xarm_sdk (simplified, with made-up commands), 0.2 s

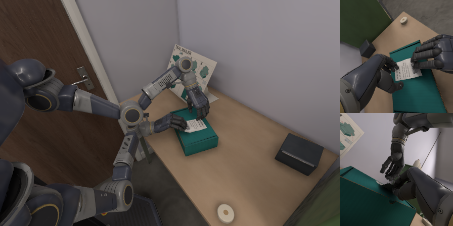R 534 72 99, 79 -37 -50, 45 -21 87, 0, tips 15 41 123, 21 52 125, 4 55 124, -12 53 121, -27 52 110. L 603 82 124, -1 14 -99, -13 98 14, 40, tips 15 -19 124, 21 -74 125, 4 -74 125, -13 -75 122, -27 -77 109. Base. Camera 303 -400 649, 26 70 -66, 89 -44 -12
right.set_servo_cartesian([534.0, 72.3, 98.8, 119.9, 0.0, 65.0])
right.set_gripper_position(0)
right.move_thumb(14.8, 41.0, 123.4)
right.move_index(20.9, 52.4, 125.1)
right.move_middle(4.1, 55.2, 124.3)
right.move_ring(-12.5, 53.4, 121.1)
right.move_little(-27.3, 51.6, 109.6)
left.set_servo_cartesian([602.6, 82.1, 123.9, 172.0, 0.3, -172.4])
left.set_gripper_position(354)
left.move_thumb(15.0, -19.4, 124.2)
left.move_index(21.1, -74.5, 125.5)
left.move_middle(4.2, -74.2, 125.1)
left.move_ring(-12.8, -75.5, 122.0)
left.move_little(-27.3, -76.9, 109.2)
base.move(0.0, 0.0, 0.0)

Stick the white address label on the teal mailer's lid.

right.set_servo_cartesian([534.2, 72.0, 97.7, 120.0, 0.0, 65.0])
right.move_thumb(15.6, 44.4, 122.3)
right.move_index(20.7, 49.4, 124.0)
right.move_middle(4.1, 54.1, 123.8)
right.move_ring(-12.4, 52.8, 120.8)
left.set_servo_cartesian([597.8, 82.0, 104.2, 172.2, 0.2, -172.7])
left.set_gripper_position(351)
left.move_thumb(15.1, -19.0, 124.0)
left.move_index(21.0, -74.2, 125.4)
left.move_ring(-12.8, -75.3, 122.0)
left.move_little(-27.5, -77.3, 109.1)
base.move(0.2, 0.0, 0.0)
